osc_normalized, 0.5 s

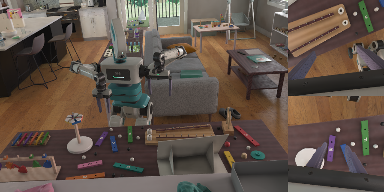R 481 11 934, -1 0 -100, -1 100 0, 56. L 375 398 1049, 0 0 -100, 0 -100 0, 128. Base. Camera 1915 780 1830, -85 -28 -45, -28 96 -7

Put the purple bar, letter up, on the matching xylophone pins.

[0.396, -0.079, -0.569, -0.003, 0.003, 0.015, 0.12, 0.000, 0.000, 0.000, 0.000, 0.000, 0.000, -1.00, 0.000, 0.000, 0.000]
